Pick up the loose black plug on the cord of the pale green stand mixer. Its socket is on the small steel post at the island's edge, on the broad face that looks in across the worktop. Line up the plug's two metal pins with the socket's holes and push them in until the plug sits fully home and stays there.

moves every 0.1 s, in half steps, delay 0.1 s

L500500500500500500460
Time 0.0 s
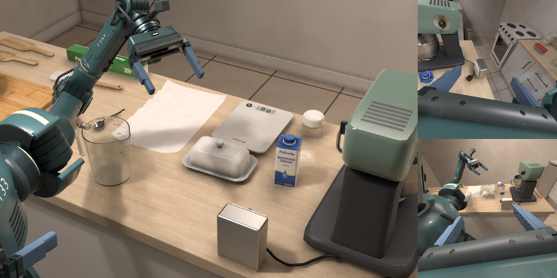C536 R433641390538533586593487464110e397691317 L481656514548550428417500445110e410690557

L509514498502504500460
L522538494504510501460
L539560489507514503460
L551576487509518504464
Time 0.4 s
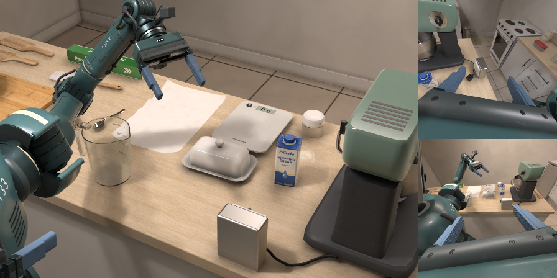C536 R433641390538533586593487464110e397691317 L484662513544551426414500449088e411690557

L559586487511520504500
L563588487512520502500e535496500
L561584487510518502500
L562584485509518504500
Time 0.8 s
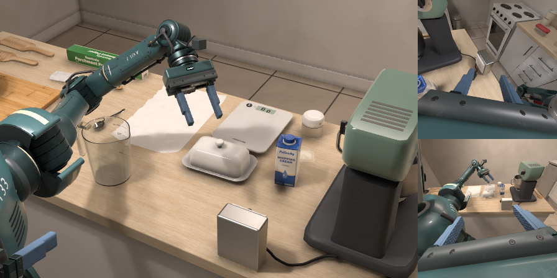C536 R433641390538533586593487464110e397691317 L496680510531558425407501462056e416689557

L559586487511518504500
L557588486512520502500
L554590486510520502500e554484494
L550594483510518502500e559484491
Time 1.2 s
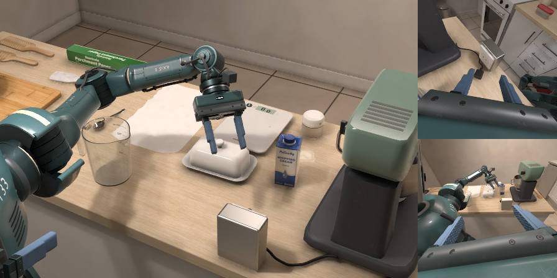C536 R433641390538533586593487464110e397691317 L509698507518565426403501477056e426685557

L542594483510516502500e553482490
L532596484510514502500e549480489
L521582486506510501500e536484491
L510562488504504501500e522492494
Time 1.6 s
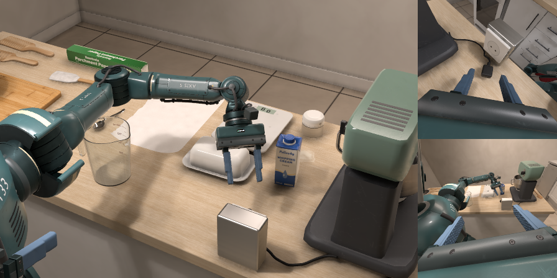C536 R433641390538533586593487464110e397691317 L517719503508570429401500489056e437681555

L503538493502502500500e511500496
L501520496
hold
L500502500
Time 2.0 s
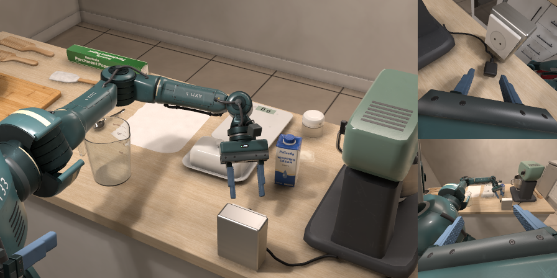C536 R433641390538533586593487464110e397691317 L518726501506570429400500491056e441680554

hold
hold
L494508489498500500490
L490518478496500499500
L491528470
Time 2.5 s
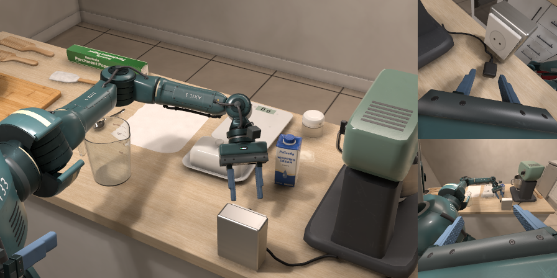C536 R433641390538533586593487464110e397691317 L517727500506569428400500491047e440680554

L496532467
L499528471
L500522480
L501512486
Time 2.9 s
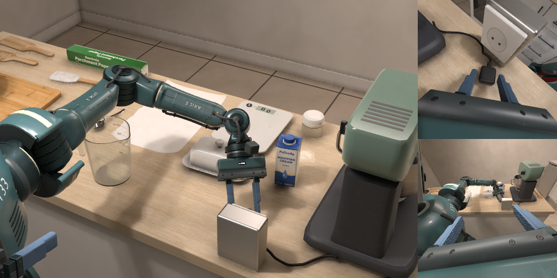C536 R433641390538533586593487464110e397691317 L516733494507569428400500491046e442680554

L500506492
L501504496
hold
hold
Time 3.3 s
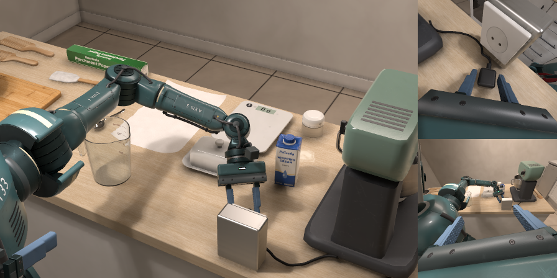C536 R433641390538533586593487464110e397691317 L516735492507569428400500491046e443679553

hold
L500500500500500500460
L500500500500500500460
L500500500500500500460
L500500500500500500464
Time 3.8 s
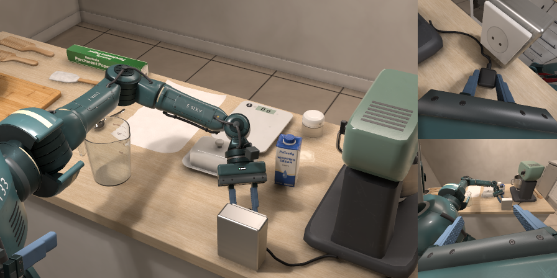C536 R433641390538533586593487464110e397691317 L516735492507569428400500491036e443679553

hold
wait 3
L502488500499498504500
L502476500501494506500
L504470499502488513500
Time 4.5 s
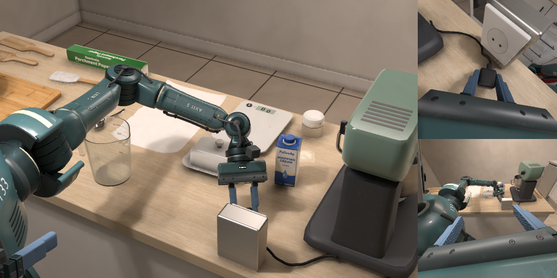C536 R433641390538533586593487464110e397691317 L517733492506569428401498490035e443679553

L504468499503482517500
L509464498504476521500
L510462500504474523500
L512464500503474525500
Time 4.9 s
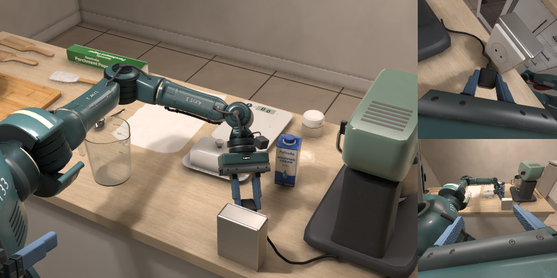C536 R433641390538533586593487464110e397691317 L518726492507572431404486475035e443678553

L512468500505474525500
L510474500505474525500
L508482500505474525500
L508488500505472525500
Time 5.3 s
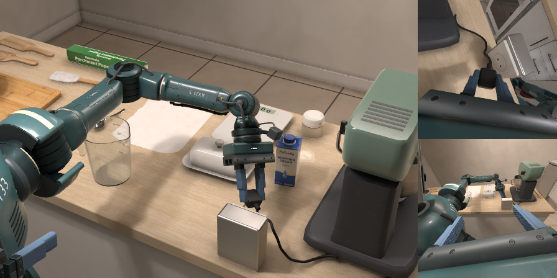C536 R433641390538533586593487464110e397691317 L520720492507576435415470456035e445677553

L510488500505472525500
L508490501505472525500
L508492501506474523500
L506494501506474523500
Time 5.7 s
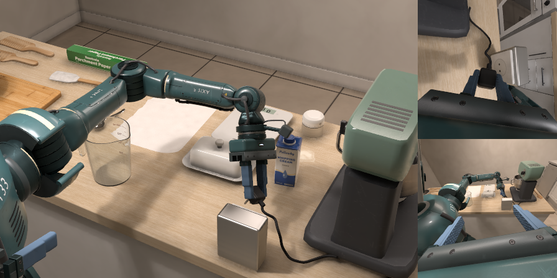C536 R433641390538533586593487464110e397691317 L522717492505580440433458439035e448675551

L506496499505472525500
L504500499505472525500
L506500499505474525500
L506500499504474523500
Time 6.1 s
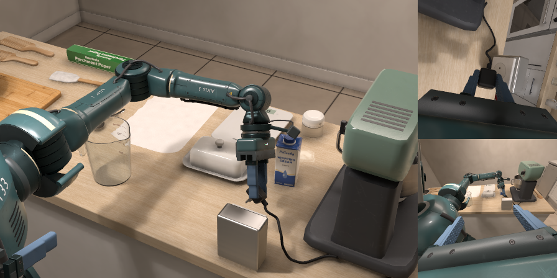C536 R433641390538533586593487464110e397691317 L523717492501583444456450425035e452674549

L504502499504474523500
L504504499505472525500
L504502499505472525500
L504502499505474525500
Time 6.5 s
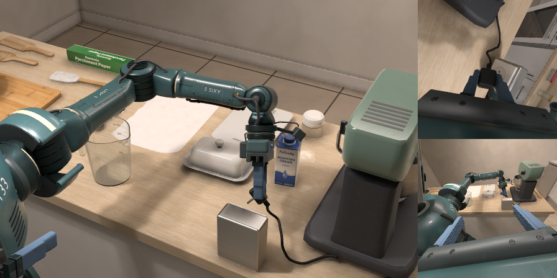C536 R433641390538533586593487464110e397691317 L524717492497585447481447417035e455673547

L502504498505474525500
L503504496505474525500
L503504496506474523500
L501504496506474523500
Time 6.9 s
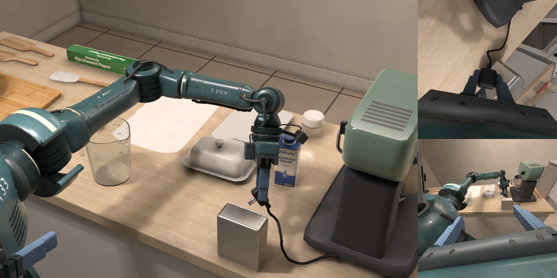C536 R433641390538533586593487464110e397691317 L525718492491585449508449414035e459672545

L500504498505472525500
L500504498505472525500
L501504496505474525500
L501506494505474525500
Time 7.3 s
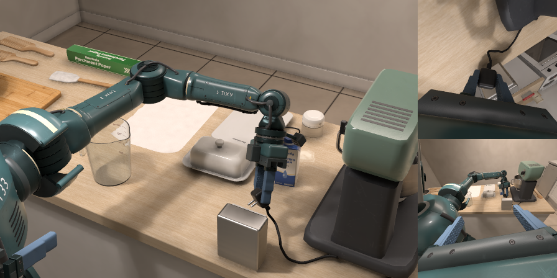C536 R433641390538533586593487464110e397691317 L525719491486585450534457416035e461671543

L499508494505474525500
L499508494505474525500e510492488
L497508493505474525500e510490488
L497510493506472523500
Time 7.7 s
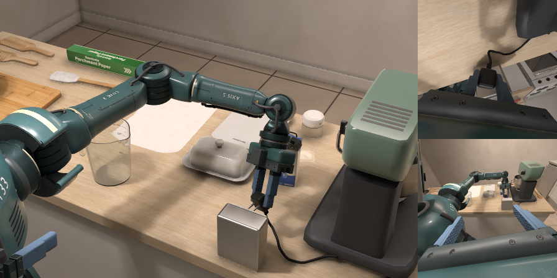C536 R433641390538533586593487464110e397691317 L525720490479584450557469424035e464670540

L497510493506472523500
L495510495505474525500
L495510495505474525500
L495508495504476523500
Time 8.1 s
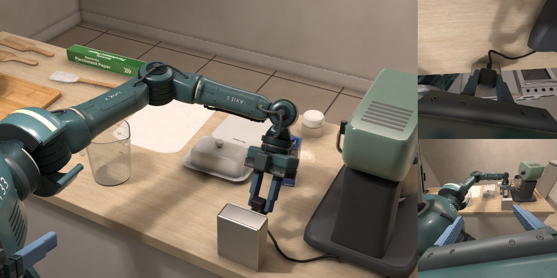C536 R433641390538533586593487464110e397691317 L524723488474582449576484436035e466670539

L495508495504478521500
L494508497503482517500
L497508495504488513500
L496508497502492509500
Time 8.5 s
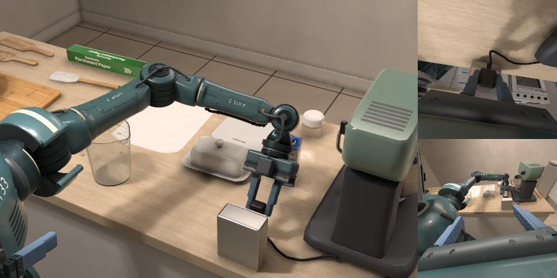C536 R433641390538533586593487464110e397691317 L523724487471579447586497448035e467670538

L497508495
L496504497500498502500
hold
hold
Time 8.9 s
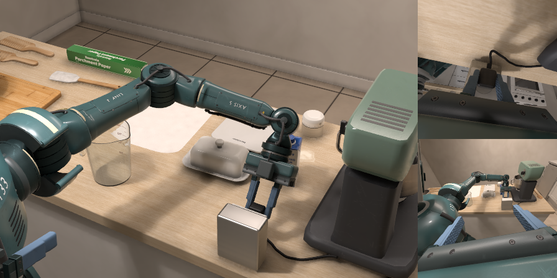C536 R433641390538533586593487464110e397691317 L522725487470579446587500451035e468670538

hold
L498500498
L495500495
L493500493
L494500491
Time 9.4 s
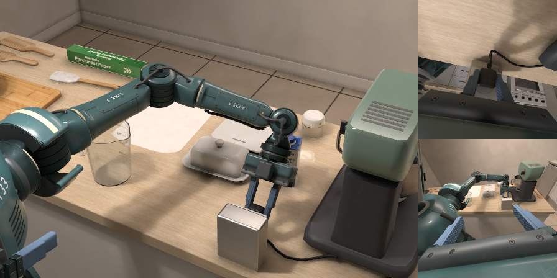C536 R433641390538533586593487464110e397691317 L521725486470579446587500451035e467670538

L496500491
L496500491
L494500489
L492500486
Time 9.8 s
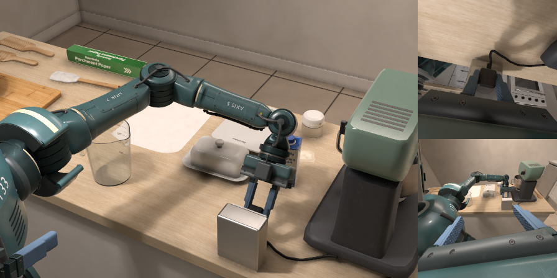C536 R434641391538534586593487464110e397691317 L521725485470579447587500451035e467670538

hold
hold
L494500491
L497500495
L500500502
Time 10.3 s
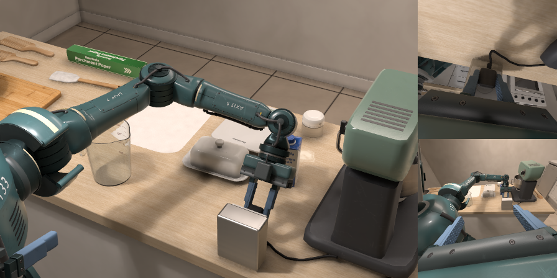C536 R434641391538534586593487464110e397691317 L521725485471579446587499451035e467670538

L504502509
L506502511
L506500509
L505500507
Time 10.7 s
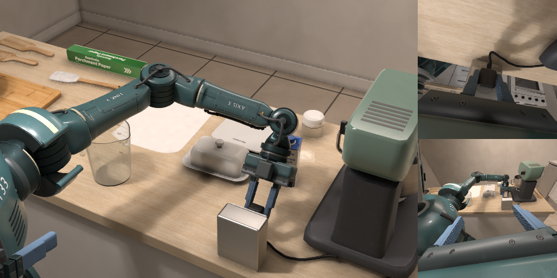C536 R433641390538533586593487464110e397691317 L522725486470579446587500451035e467671538

hold
L500500502
hold
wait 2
L498500498497500504500
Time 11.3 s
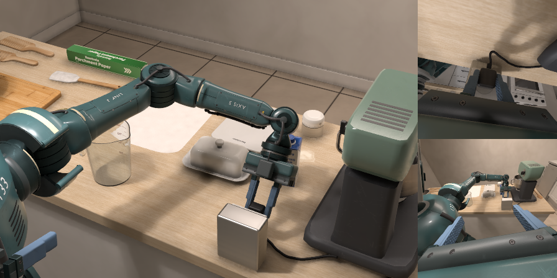C536 R433641390538533586593487464110e397691317 L522725487470579446587500451035e467671538

L497500495493500505500
L497500493
L495500493498500502500
L494498491
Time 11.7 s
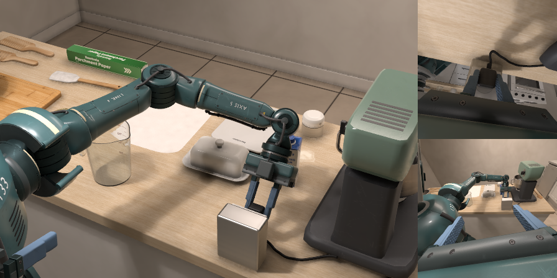C536 R433641390538533586593487464110e397691317 L522725486468576444587500451035e468671537

L496500491
L496500491500500502500
L496502491
L495502493
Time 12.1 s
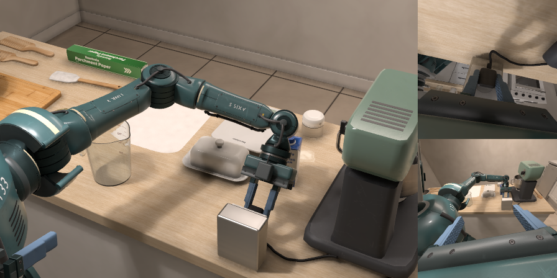C536 R433641390538533586593487464110e397691317 L521725484468576443587500451035e468671538

hold
hold
L495502495
L494502491
L490504486498500502500
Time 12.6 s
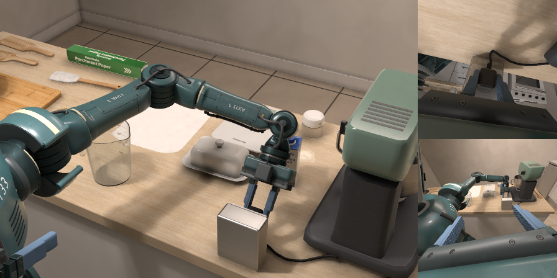C536 R433641390538533586593487464110e397691317 L520725484468576443587500451035e468671538

L488506479
L486506479
L486508477498502502500
L483508470
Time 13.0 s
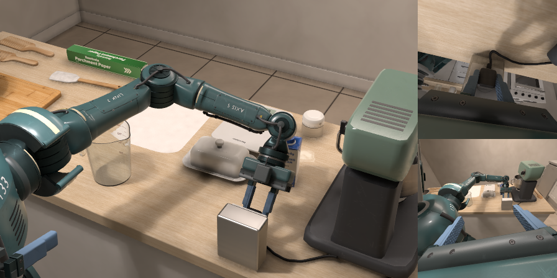C536 R434641391538534586593487464110e397691317 L520725482468575442588501452035e467671538

L480510464
L479510461496502501500
L478512463
hold
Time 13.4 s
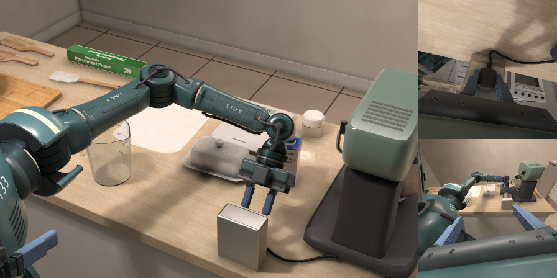C536 R433641391538534586593487464110e397691317 L519725481469575442588500452035e467671538

hold
L482512468497504504500
hold
hold
L480512466
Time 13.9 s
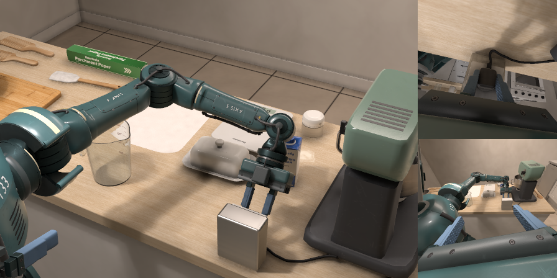C536 R434641391538534586593487464110e397691317 L519725481468575442588500452035e467671538

L478514463495504505500
hold
L478514463
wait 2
L486510475502502502500
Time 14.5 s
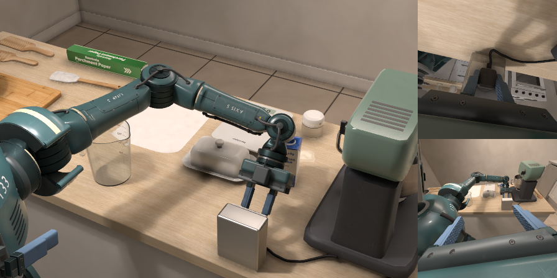C536 R434641391538534586593487464110e397691317 L519725481468574441588500452035e467671538

L492506486504502501500
L497504495504500501500
L500502500504500501500
L502502502504500499500
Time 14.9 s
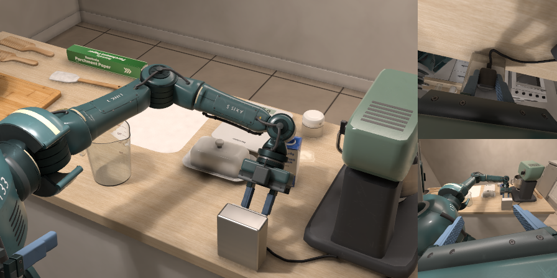C536 R433641390538533586593487464110e397691317 L519725481468575442587500451035e467671538

L501502504
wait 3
L501502504504500499523
L502502502
L500502500502500500500
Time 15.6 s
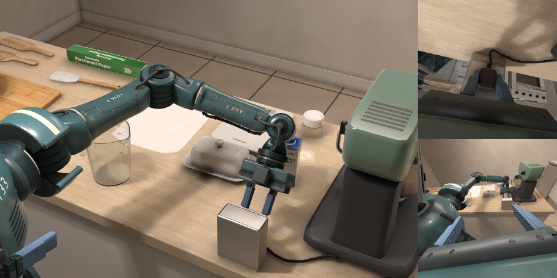C536 R433641390538533586593487464110e397691317 L519725481468575443587500451038e467671538

L500496500
L505482507502500498500
L509464516507500495500
L512446525516500491500
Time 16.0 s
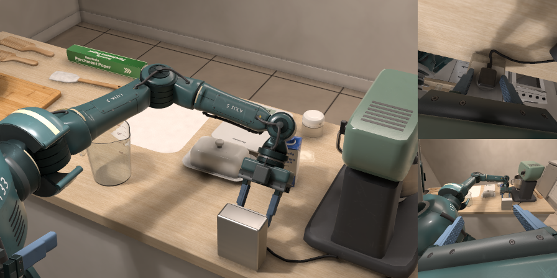C536 R433641390538533586593487464110e397691317 L519724481468576444587501451058e467671538

L515436529525500486500
L517436530529500485500e498476498
L515442527527502485500
L510458520520502490500
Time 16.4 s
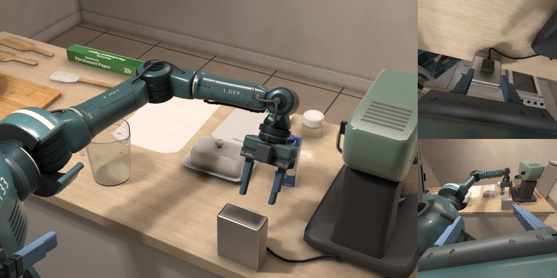C536 R433641390538533586593487464110e397691317 L522711487476587456588500452058e466668539

L506480511511500496500
L503492505
hold
hold
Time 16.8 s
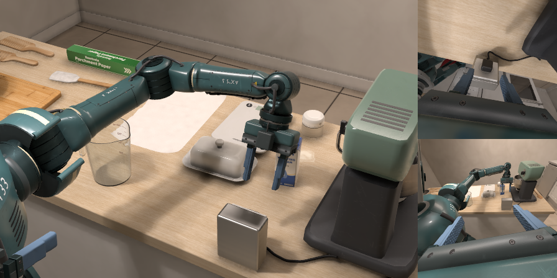C536 R433641390538533586593487464110e397691317 L524705490480592465587501452058e466665538

hold
hold
hold
hold
